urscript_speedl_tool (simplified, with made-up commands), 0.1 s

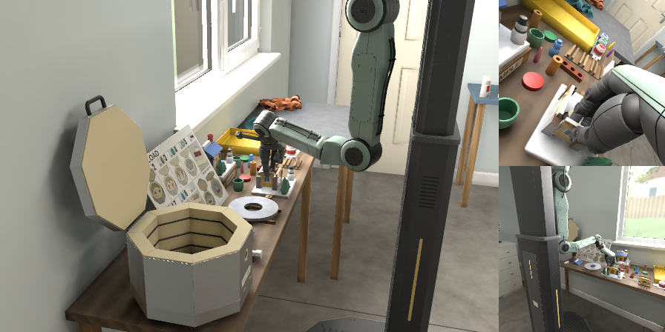R 76 762 1821, -1 100 4, 30 -3 95, 2, tips 19 45 149, 31 66 150, 9 67 149, -13 52 67. Base. Camera 846, 0 38 93, 100 -1 0

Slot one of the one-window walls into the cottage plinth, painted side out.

speedl(in_tool([0.000, 0.000, 0.025, 0.00, 0.00, 0.00]), a=5)
rq_move(255)
set_thumb([0.000, 0.000, 0.000])
set_index([0.000, 0.000, 0.000])
set_middle([0.000, 0.000, 0.000])
set_ring([0.000, 0.000, 0.000])
set_base([0.000, 0.000, 0.00])
